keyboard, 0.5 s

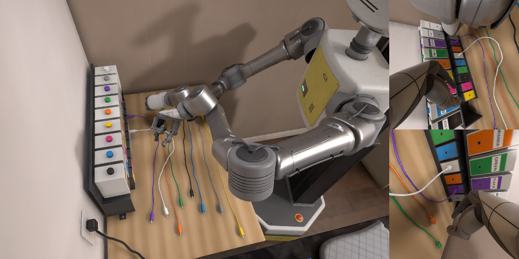R -149 884 816, -16 74 66, -97 0 -24, 11, tips 15 31 134, 17 70 135, 7 47 81, -11 43 71. L -91 771 537, -35 73 -59, 74 -17 -65, 12, tips 15 -31 134, 16 -71 135, 7 -47 80, -11 -44 71. Base. Camera 966, 4 79 61, 100 -4 0

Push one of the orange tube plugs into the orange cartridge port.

R> f53 s1 i13 q1 j3 L> x1
